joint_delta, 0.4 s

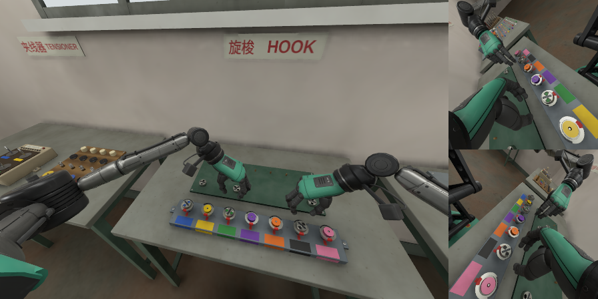R joints 48 57 -49 109 95 -71 -50, 419 -150 91, 0 0 -100, 3 100 0, 36, tips 16 22 125, 24 72 125, 6 72 125, -10 40 66, -21 39 59. L joints 59 44 -61 102 92 -71 -46, 439 69 93, 1 0 -100, 5 100 0, 35, tips 16 -22 125, 24 -72 126, 6 -73 126, -10 -40 66, -22 -39 59. Torso joints 278. Base. Camera 125 19 524, 76 18 -62, 21 -98 -2

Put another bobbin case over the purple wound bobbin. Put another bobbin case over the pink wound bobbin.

R506515493418429602647501t500500500i500500500m500500500r500500500l500500500 L516449519302471542497501t499500500i500500500m500500500r500500500l500500500
